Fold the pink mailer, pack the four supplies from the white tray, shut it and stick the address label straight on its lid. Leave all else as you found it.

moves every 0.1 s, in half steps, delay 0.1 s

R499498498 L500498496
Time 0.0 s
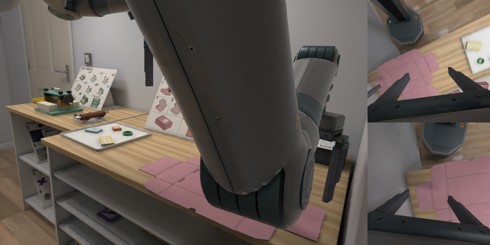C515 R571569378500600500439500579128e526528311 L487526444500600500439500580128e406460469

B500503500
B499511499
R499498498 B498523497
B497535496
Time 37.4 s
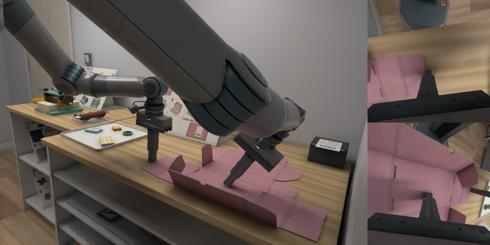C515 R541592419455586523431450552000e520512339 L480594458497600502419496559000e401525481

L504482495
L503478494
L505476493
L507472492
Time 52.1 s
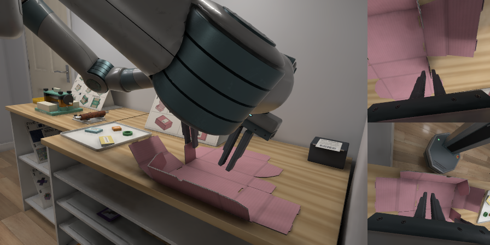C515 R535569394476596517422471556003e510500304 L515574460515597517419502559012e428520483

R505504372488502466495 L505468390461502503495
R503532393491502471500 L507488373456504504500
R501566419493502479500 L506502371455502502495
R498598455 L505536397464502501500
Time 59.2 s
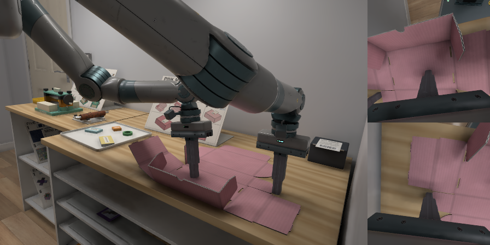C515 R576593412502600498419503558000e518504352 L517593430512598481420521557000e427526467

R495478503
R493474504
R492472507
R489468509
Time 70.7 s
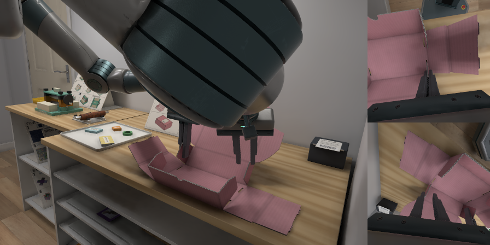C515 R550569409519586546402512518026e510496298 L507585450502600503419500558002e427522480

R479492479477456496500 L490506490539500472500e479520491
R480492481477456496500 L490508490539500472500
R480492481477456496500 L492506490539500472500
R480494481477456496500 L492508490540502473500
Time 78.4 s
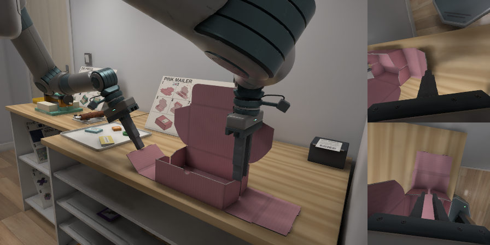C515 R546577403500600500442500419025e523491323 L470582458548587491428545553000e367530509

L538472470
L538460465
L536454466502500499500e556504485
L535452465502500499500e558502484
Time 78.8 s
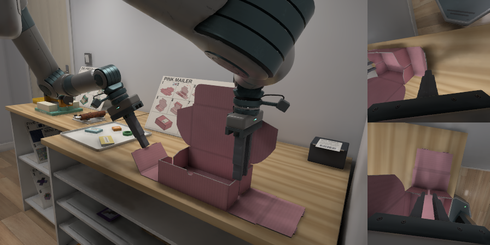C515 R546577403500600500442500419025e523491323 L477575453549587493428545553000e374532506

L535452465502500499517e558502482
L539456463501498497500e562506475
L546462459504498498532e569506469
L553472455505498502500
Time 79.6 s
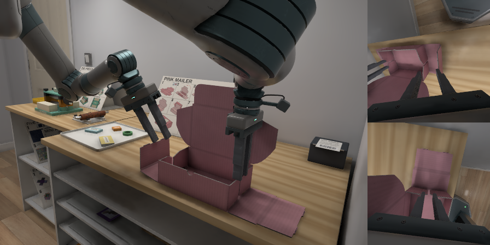C515 R546577403500600500442501419025e523491323 L492567441544590500425537555065e400532493

L539522467517500523494
L533524473517500523500
L530524476515500519500
L527528478509500513506e554484461
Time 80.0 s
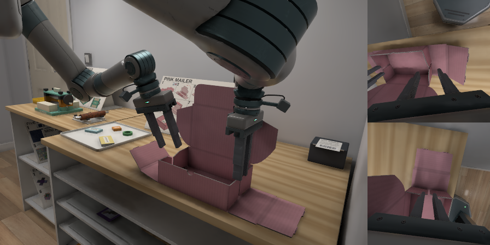C515 R546577403500600500442501419025e523491323 L498571436532594509421521558059e414530484

L522536481505500509504
L517546489504500507500
L511554491508500510490
L504556495509500513500
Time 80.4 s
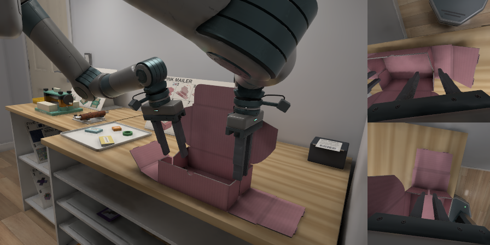C515 R546577403500600500442501419025e523491323 L502580434525596513420513559053e419529478

L499552498513500516486
L493544504511500517500
L489536509510500515487
L485524510508500510500
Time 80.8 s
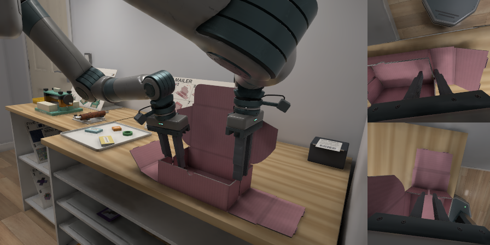C515 R546577403500600501442501419025e523491323 L501587434517597519419503559026e423528473

L485512510505500504491
L487504509
L487500509500500500493
L488498507
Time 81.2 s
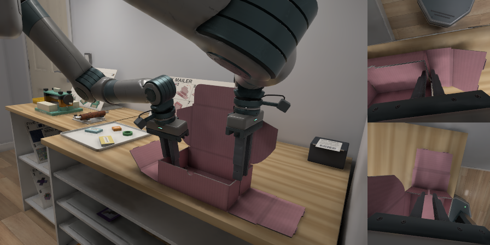C515 R546577403500600500442501419025e523491323 L499589436516596521419500559009e422529473

L489498506
hold
L496500505
hold
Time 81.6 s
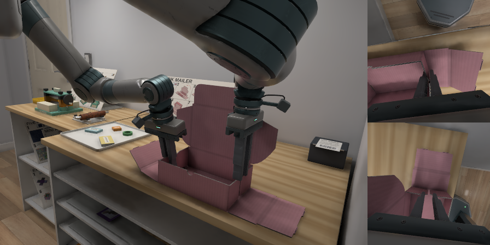C515 R546577403500600500442501419025e523491323 L498589436516597521419500559009e421529474

L496500502500500500491
hold
L497498499
R495510498
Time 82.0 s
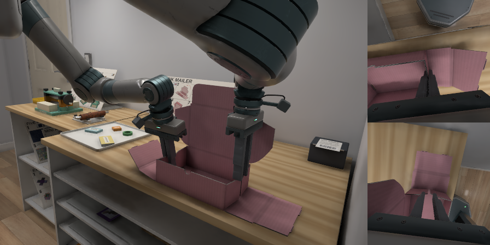C515 R546577403500600500442501419025e523491323 L498589437515596521419500559002e421529474

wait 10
L497498499500500500523
hold
hold
hold
hold
hold
hold
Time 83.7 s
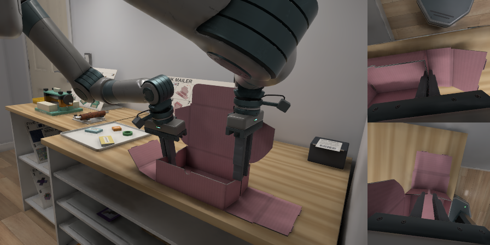C515 R546577403500600500442501419025e523491323 L498589436515597521419500559025e421529474

hold
L496484500e507494508
L490458494e510490510
L485432490
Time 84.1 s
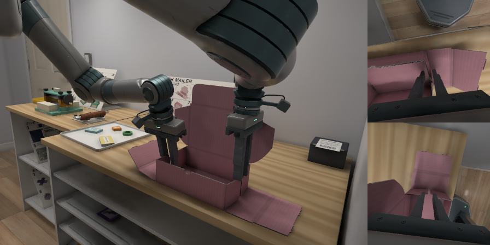C515 R546577403500600500442501419025e523491323 L498586436515596521419500559025e421529475

L482420485
L474420494497500499495
L465428510493500495500
L450442537488500486485
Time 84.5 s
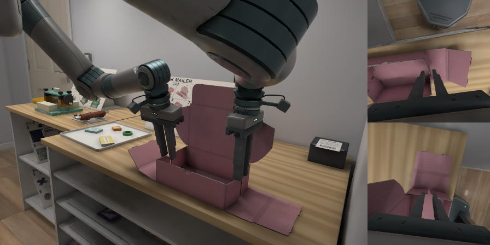C515 R546577403500600500442501419025e523491323 L495575434516597520419501559025e422528477

L435458561482500480500e410514593
L424472578479500478475
L419478586477502474500
L416488583477502474500
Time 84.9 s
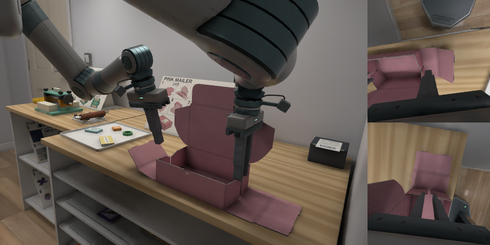C515 R546577403500600500442500419025e523491323 L483567446529595509421518558000e404530494

L411496579477502474500
L411508570478500476500e318488589
L414522563478500476500e317478578
L433540548482500480500e345478554
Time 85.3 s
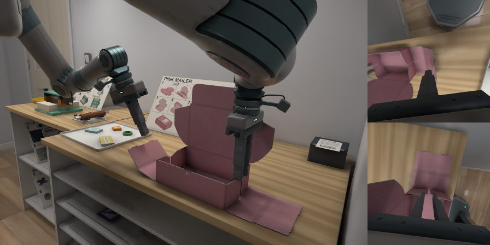C515 R546577403500600500442500419025e523491323 L470568457541591497425535556000e374529509

L461560528488500486500e391490521
L495566503493500492500e449504494
L522562486
L530544479499500498500
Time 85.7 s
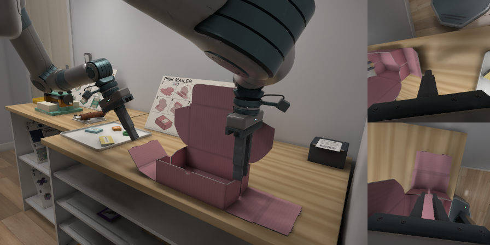C515 R546577403501600500441500419025e523491323 L465577461548588491428545553000e361529511

L522524486
L508510493
hold
hold
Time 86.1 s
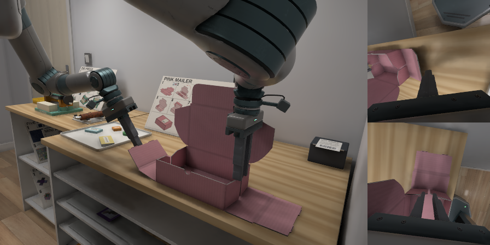C515 R546577403500600500441500419025e523491323 L468581459548587491428545553000e363531508

hold
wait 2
L521500488502500499500
L543498479504498498500
L552484469
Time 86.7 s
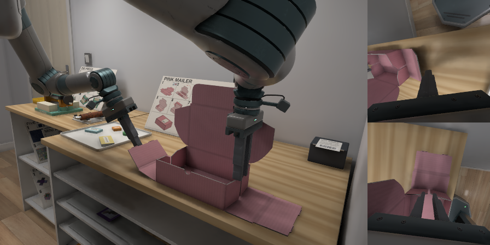C515 R546577403501600500441500419025e523491323 L470582458548587491428545553000e366532507

L546468468
L535458469502498499500
L534454470
L533452468501500497500
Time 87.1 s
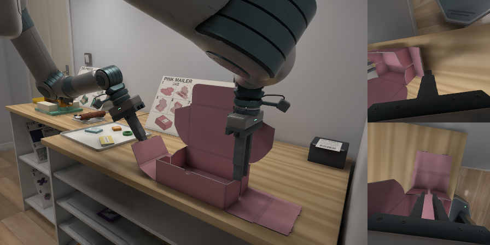C515 R546577403500600500441500419025e523491323 L477577453549587493428545552000e375534502

L533452468501500497523e558502484
L537458468504498500500e566500479
L542468465508498502538
L550478463510498506500
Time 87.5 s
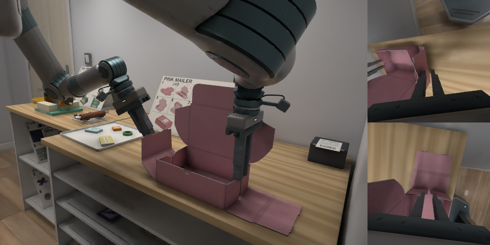C515 R546577403500600500441500419025e523491323 L483570448549587494428545553037e385534498

L553486459511500512512
L553494459511500517500
L550502463512500518514
L542512468512500518500
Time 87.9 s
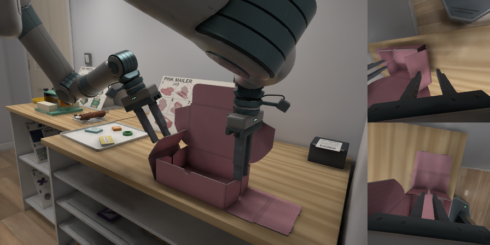C515 R546577403501600500441500419025e523491323 L492568442544590500425536555063e401534490

L534518474513500520495
L530522476513500520500
L530524476513500520505e573478458
L527530478510500515500
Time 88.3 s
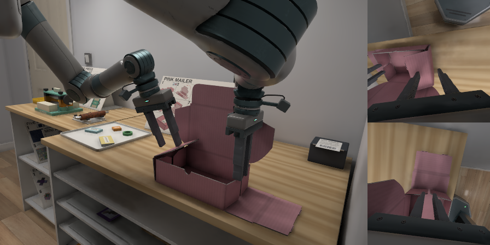C515 R546577403500600500442501419025e523491323 L498571437533594508421523557059e414531481

L521538484
L516548487506502506500
L511556491508502510488
L506558494510500515500
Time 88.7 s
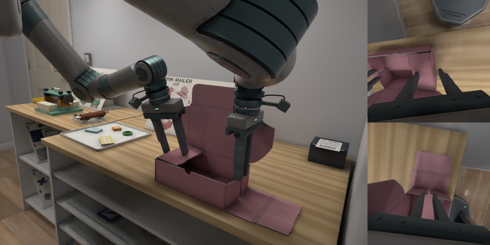C515 R546577403501600500442501419025e523491323 L502578434527596513420515559063e418530476

L498554501511500517476
L493546504511500517500
L489542506510500515486
L487528509508500510500
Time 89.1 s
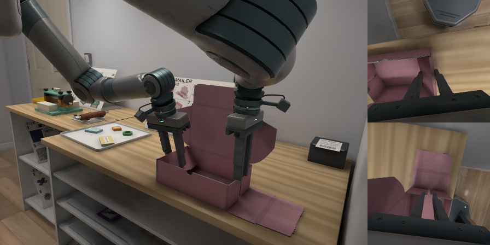C515 R546577403501600500441501419025e523491323 L502586434518597519419504559027e422529471

L487516509505500504490
L485506510
L487502509500500500492
L485500510500500500493
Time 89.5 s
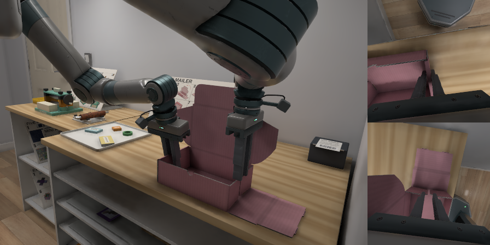C515 R546577403500600500441501419025e523491323 L500589435515596521419500559009e421530471

L487500509
L487500509
L490500508500500500495
L492500507500500500495
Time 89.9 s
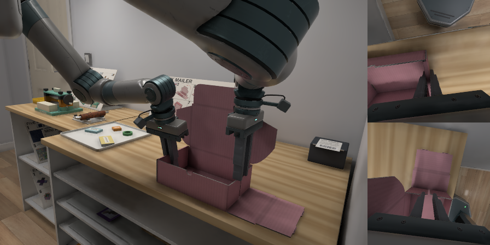C515 R546577403500600500442501419025e523491323 L499589436516596521419500559009e420530472

hold
hold
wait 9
L496508505500500500504e501498506
L496518505
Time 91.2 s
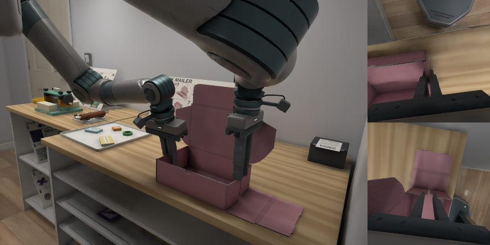C515 R546577403500600500442501419025e523491323 L499589436516596521419500559009e420530472

L494526506
L494536506
L494546506
L494552506
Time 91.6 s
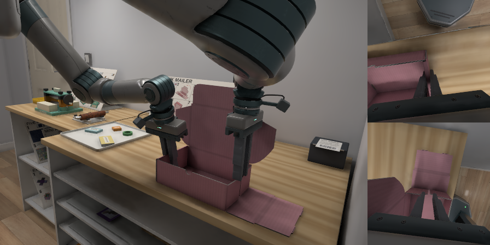C515 R546577403501600501442501419025e523491323 L499589436516596522419500559009e421530472

L494550506498500501504
R497506499 L494536506
R497478499 L494522506
R496452502498504501500 L491504509
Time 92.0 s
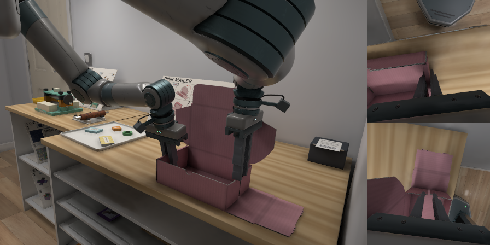C515 R546576402500600500441500419026e523491323 L499592436516596521419500559009e420530472

R500446516500516500500 L485498531
R503460535500532500496 L476496556
R504482548500542500500 L470496574e471496559
R505492554500548500497 L469496581e468492563
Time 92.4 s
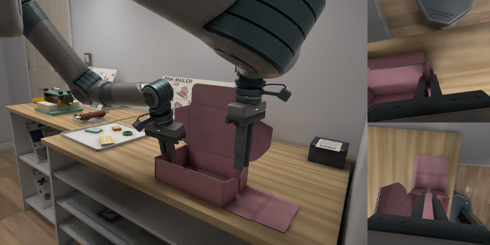C515 R546571407500600500431500428022e525490325 L497592443516597521420500560009e416531478

R508496552499548498500 L472496582e469492560
R510498552499550498500 L471498580500498500500e466492558
R510498552501550497500 L472498577
R508498552501550497496 L470498578
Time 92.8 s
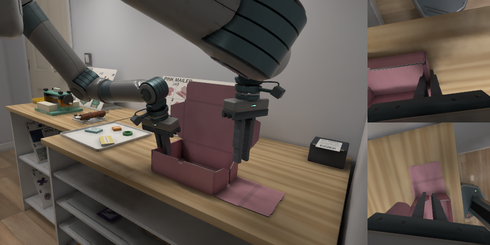C515 R549570415500600500413500451019e525492334 L492592456515597521419500559009e410530488

R507498553501548497500 L470498578
R507498553499548498497 L471498580
R508496552499548498500 L471498580
R508496552500550500500 L471498580
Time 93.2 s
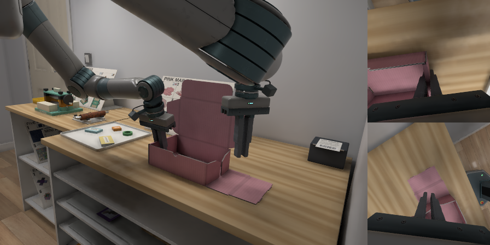C515 R551570425501600499402501480012e524494343 L487592471515597521419500559009e403529497

R508498552501550497500 L471498580e463482553
R508502552501550497496 L471498580e464480552
R508504552501548497500 L471498580e463480550
R508510552502548499500 L472498577e463482545
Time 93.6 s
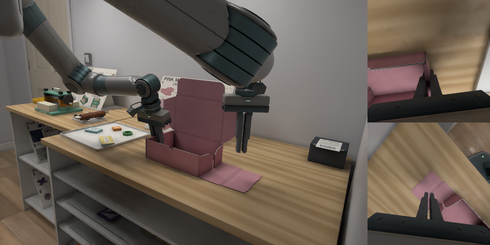C515 R552570433501600499400501505006e523496353 L484592483515597521419500559009e396526505

R508520552501548497500 L472498577e462482544
R508532552499548498497 L472498577e464480543
R508546552499548498500 L470500578
R508558552501550497500 L471500580
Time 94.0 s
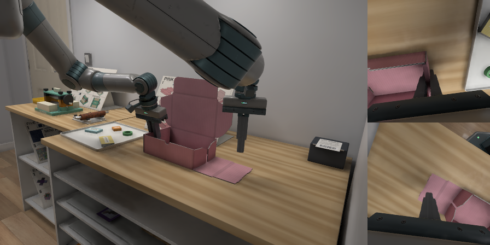C515 R554575442501600499406502533000e520499364 L479592496515597521419500559009e390523513

R507566551501550497500 L473500579
R507568546501546497500 L473502574
R504550532501532497500 L481502552
L488500527
